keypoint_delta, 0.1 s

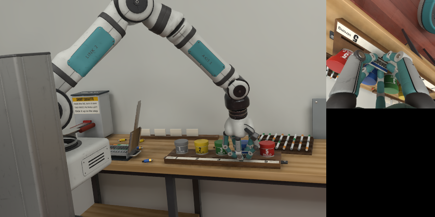R 239 385 1083, 9 97 25, -78 -9 62, 32, tips 0 -25 147, 22 -7 146, 14 19 146, -14 20 147, -23 -8 147. Base. Camera 427, -2 18 98, 100 9 0

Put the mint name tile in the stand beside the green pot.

R500500500497499503504500497t500500500i502499500m501501500r500500500l500500500 B500500500
